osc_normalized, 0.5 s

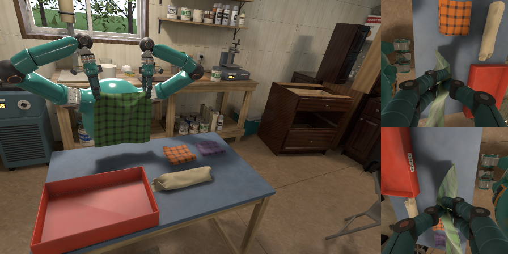R 323 -96 326, 24 14 -96, -97 -2 -24, 0, tips 0 -6 146, 12 2 147, -12 4 148. L 318 139 322, 24 -3 -97, 97 2 24, 0, tips 0 4 145, 12 -2 147, -12 -2 147. Base. Camera 1330 -113 689, -79 40 -46, 40 91 11

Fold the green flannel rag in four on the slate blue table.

[0.000, 0.000, 0.000, 0.000, 0.000, 0.000, 1.00, 0.000, 0.000, 0.000, 0.000, 0.000, 0.000, 0.000, 0.000, 0.000, 0.000, 0.000, 0.000, 0.000, 0.000, 0.000, 1.00, 0.000, 0.000, 0.000, 0.000, 0.000, 0.000, 0.000, 0.000, 0.000, 0.000, 0.000, 0.000]
